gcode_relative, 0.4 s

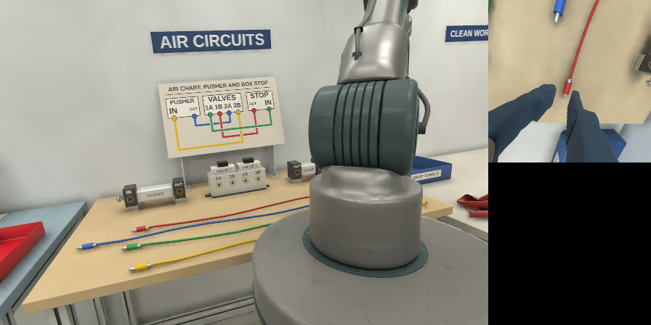R 588 -315 926, 31 8 -95, 92 21 32, 23. Base. Camera -332 178 1230, 97 -3 -24, -5 -100 -8

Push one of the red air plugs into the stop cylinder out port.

G91 G1 X11.3 Y10.1 Z-33.5 A0.2 B-0.3 C0.0 S23.4
